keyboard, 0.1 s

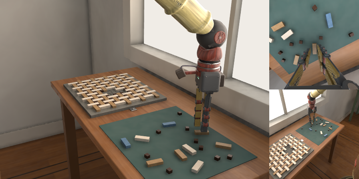R 212 430 779, 0 100 0, -1 0 100, 24. Camera 469, 0 38 93, 100 0 0

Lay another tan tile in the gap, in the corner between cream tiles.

-
